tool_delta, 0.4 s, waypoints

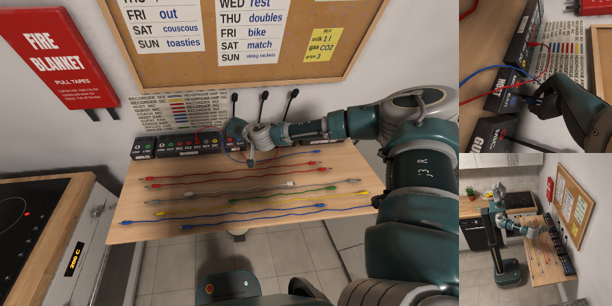R 37 516 528, 17 65 74, -96 -5 27, 1, tips 15 35 124, 16 58 126, 7 44 66, -10 42 59, -22 40 54. Base. Head -7 52. Camera 1541, 0 79 62, 100 0 0

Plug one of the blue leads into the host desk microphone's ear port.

R508492514494493507499t501505499i501493497m500500500r500500500l500500500 B500500500
